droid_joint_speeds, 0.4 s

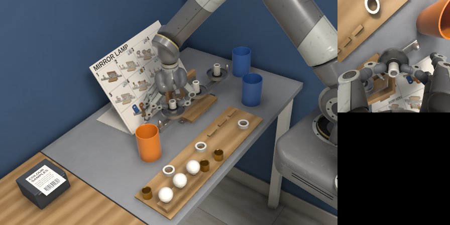R joints -8 37 5 101 -20 46 -52, 620 115 107, 7 -2 -100, 52 86 1, 33, tips 0 -30 158, 30 101 173, 0 27 160, -30 100 174. Torso joints 814. Base. Camera -240 796 948, 62 -48 -62, -66 -74 -9

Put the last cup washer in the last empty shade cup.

[0.00, 0.02, 0.00, 0.00, 0.00, -0.02, 0.01, 0.88, 0.000, 0.000, 0.000, 0.000, 0.000, 0.000, 0.000, 0.005, 0.003, 0.000, 0.000, 0.000, 0.000, 0.000, 0.000, 0.000]
